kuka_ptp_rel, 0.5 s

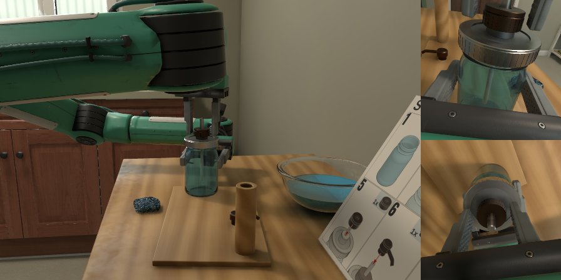R joints 95 18 -88 84 -86 94 -163, 627 -20 163, 1 0 -100, -76 65 0, 48. L joints 61 12 -58 50 136 -97 88, 626 -19 86, -61 -79 -11, -79 61 0, 76. Torso joints 527. Base. Camera 295 -799 343, 40 89 -24, 91 -41 1

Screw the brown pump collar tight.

R: PTP_REL {A1 -0.09, A2 0.10, A3 0.01, A4 0.18, A5 -0.06, A6 -0.02, A7 -2.22}
R: GRIP(8.2)
L: GRIP(65.7)
